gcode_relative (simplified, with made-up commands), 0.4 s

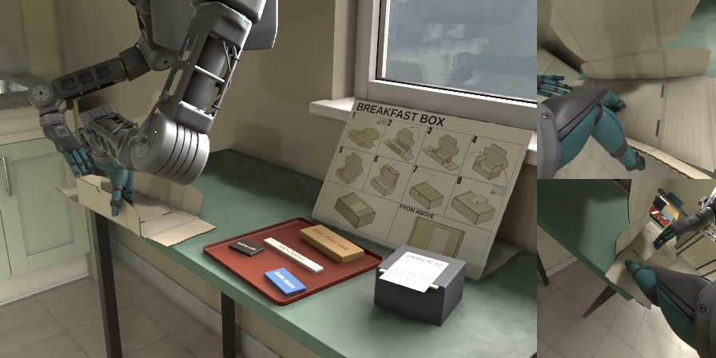R 222 -455 824, 4 -14 -99, -30 94 -14, 29, tips 55 104 74, 27 144 96, 4 153 102, -17 145 97. L 183 -97 831, 14 20 -97, 52 82 24, 96, tips 16 8 123, 21 -104 125, 4 -106 125, -13 -107 122. Base. Camera 507 1123 1330, -48 -81 -33, -86 51 0

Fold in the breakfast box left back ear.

T1 G91 G1 X-80.9 Y-32.6 Z1.4 A0.2 B0.0 C-10.0 S29.7
